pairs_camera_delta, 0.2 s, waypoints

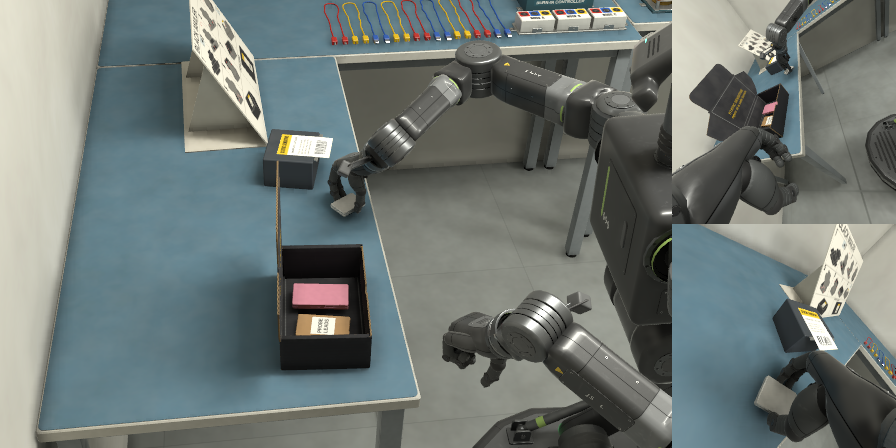R 26 -50 1847, -1 77 64, -64 -49 59, 40, tips 16 18 125, 24 72 126, 7 74 125, -10 42 56, -22 42 51. L 211 218 1316, -1 77 64, 54 55 -65, 30, tips 15 -24 124, 24 -69 125, 7 -69 125, -10 -40 66, -22 -39 59. Base. Camera 1175, 1 -77 -64

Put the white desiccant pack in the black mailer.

R: position x=-36 y=+0 z=-58 rotation rx=+0.9 ry=-20.1 rz=-16.4 grip=-15 thumb thumb_x=+1 thumb_y=+10 thumb_z=-2 index index_x=-1 index_y=-7 index_z=-1 middle middle_x=+0 middle_y=-3 middle_z=-1 ring ring_x=+0 ring_y=+2 ring_z=-1 little little_x=+0 little_y=+0 little_z=+0 | L: position x=+1 y=-1 z=+0 rotation rx=+0.0 ry=+0.5 rz=+0.6 grip=+1 thumb thumb_x=+0 thumb_y=+0 thumb_z=+0 index index_x=+0 index_y=+0 index_z=+0 middle middle_x=+0 middle_y=+0 middle_z=+0 ring ring_x=+0 ring_y=+0 ring_z=+0 little little_x=+0 little_y=+0 little_z=+0 | base forward=+0 left=+0 turn_left=+0.0
